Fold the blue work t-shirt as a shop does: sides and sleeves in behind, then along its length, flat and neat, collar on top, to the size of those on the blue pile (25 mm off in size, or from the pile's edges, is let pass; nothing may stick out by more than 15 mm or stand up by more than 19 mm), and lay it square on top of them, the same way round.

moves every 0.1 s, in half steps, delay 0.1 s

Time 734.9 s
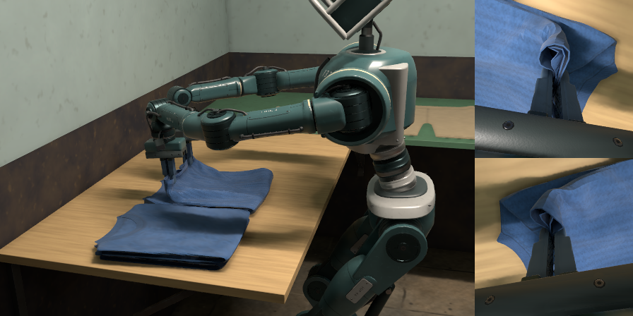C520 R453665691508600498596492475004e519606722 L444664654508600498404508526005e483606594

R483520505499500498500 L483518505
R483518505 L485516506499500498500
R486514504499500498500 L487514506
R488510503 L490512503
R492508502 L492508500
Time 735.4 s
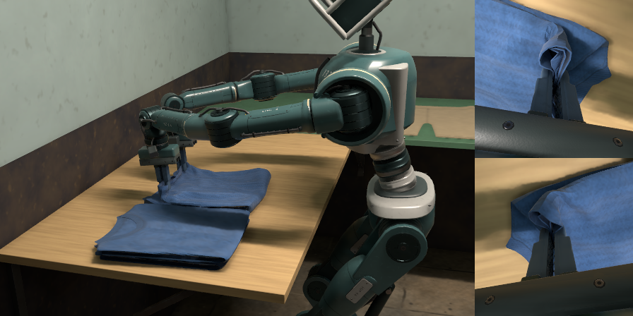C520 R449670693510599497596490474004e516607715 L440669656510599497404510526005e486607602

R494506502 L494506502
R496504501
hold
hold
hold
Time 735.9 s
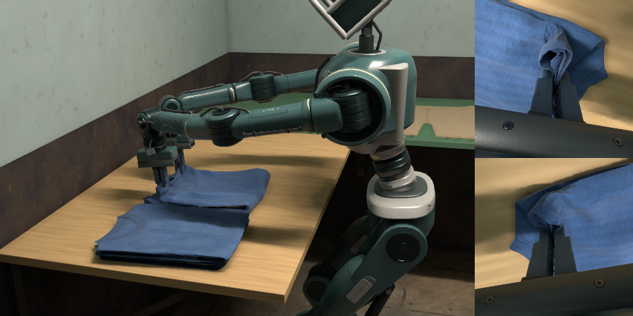C520 R448671693510599497596490474004e515608712 L439671656510599497404510526005e486608604

hold
L500502500
R502500501
hold
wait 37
R498502501501500498500 L500502500
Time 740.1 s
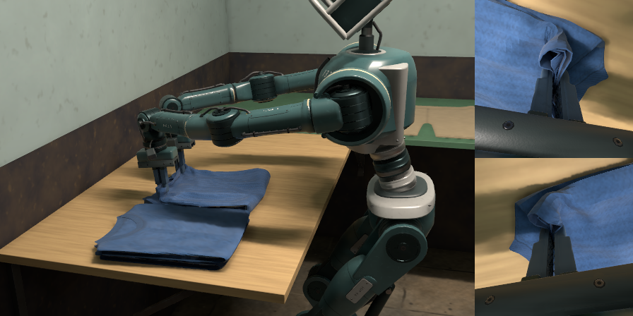C520 R448671693510599497596490474004e516608712 L439671656510599497404510526005e486608604

R496506499 L498506501501500498500
R496508499 L498508501
R498508501 L498508501
hold
hold
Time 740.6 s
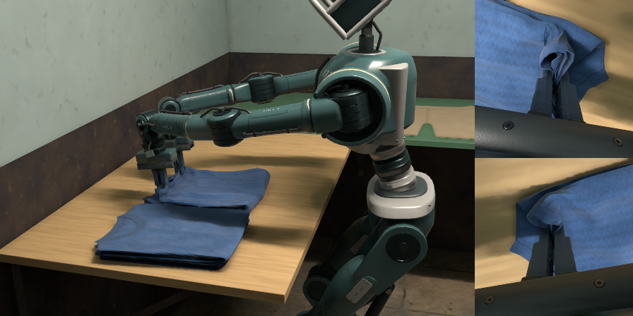C520 R447673693511599498596489474004e515608709 L439672656511599498404511526005e487608606

hold
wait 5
R496502501500500500510 L498502501501500502504
R494502502501500502514 L494502502501500502512
R490502503 L492502502499500502500
R489502505499500504509 L491500505499500504506
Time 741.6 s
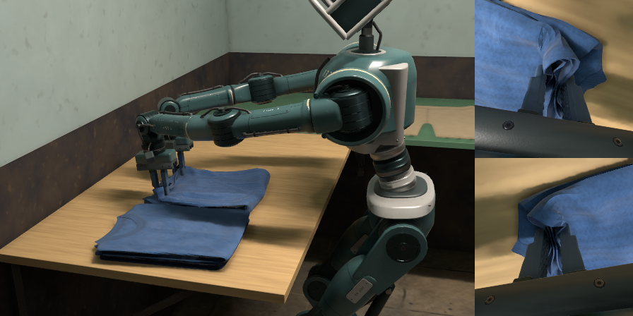C520 R446673693510600498596490474018e514608708 L438673656510600498404510526017e487608607

R490500503500500506500 L488500503502500506500
R490500503502500506506 L488500503502500506506
R490500503502500506500 L490500503502500506500
R490500503502500506506 L490500503502500506506
R493500504502500506500 L490500503502500506500
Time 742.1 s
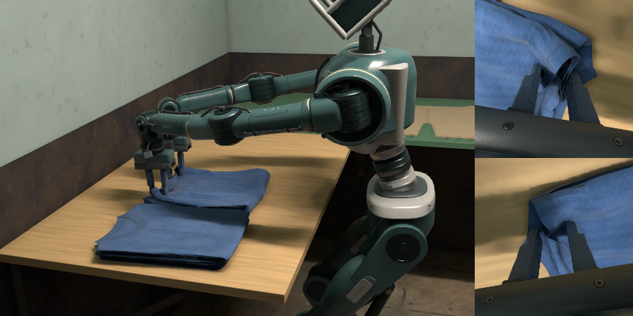C520 R443673694504600499596496474036e515608709 L435673657504600499404505526035e487608607

R492500500502500506506 L493500504502500506507
R492498502502500506500 L494500502502500506500
R494498502502500506506 L494500500502500506505
R496498501502500506500 L494498500502500506500
R498500501501500504500 L496498501502500506500
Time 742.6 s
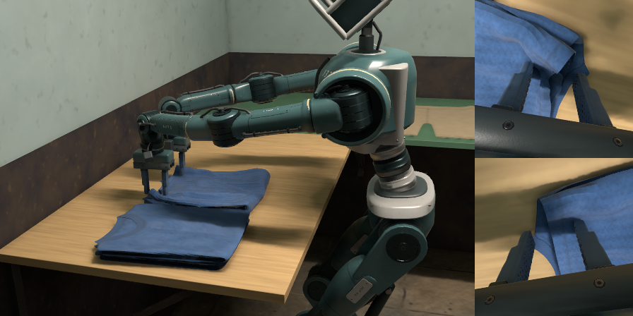C520 R442673695499600500597501474048e515608711 L433673657499600500403499526047e487608605

R498498501501500504500 L498498501
L498500501501500502500
L499498502501500502500
R500500500500500500503 L500500500501500502503
hold
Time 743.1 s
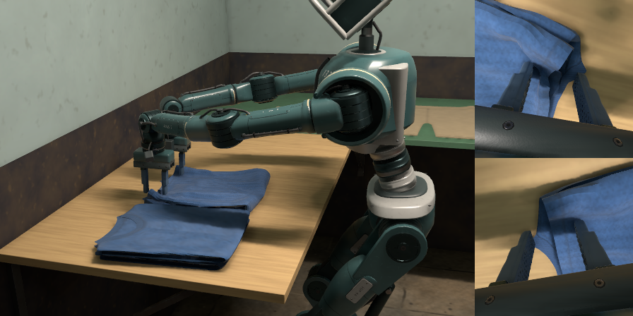C520 R441673695497600501597503474051e516608713 L433672658496600501403496526050e486608603

hold
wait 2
R500498500 L501498502
R500496500 L499496502501500502496
R500492500e499490504 L497494505501500504500
R500490500e500488506 L497494503501500504496e497490495
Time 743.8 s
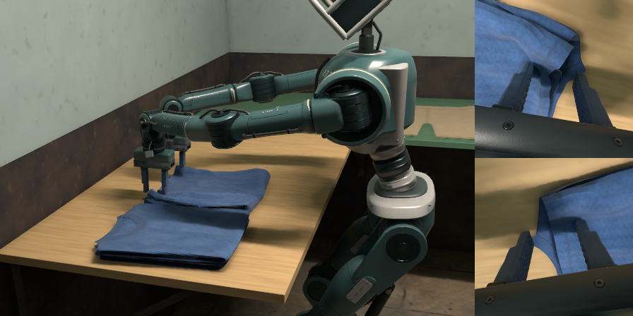C520 R441672695497600501597503474051e516608713 L432672658495600501404495526046e486608602

R500488500 L492496502502500506500
R502486499 L490498503502500508500
R502484499 L489500505502500508500
R502482499 L486500504500500508495
R502482499501500502500 L487498506501500510500
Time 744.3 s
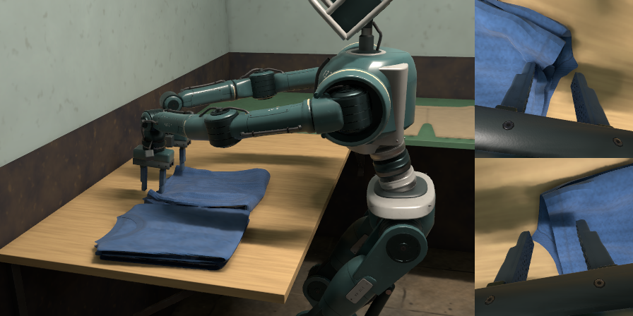C520 R442669695497600501597503474051e516606714 L430671659490599503404489526039e485607601

R502484499501500502503 L486498504503500510500
R504484501 L486498502503500510500
R504484501 L486498502502500508500
R507484502 L490490503502500506500
R509486502 L492482502501500504497
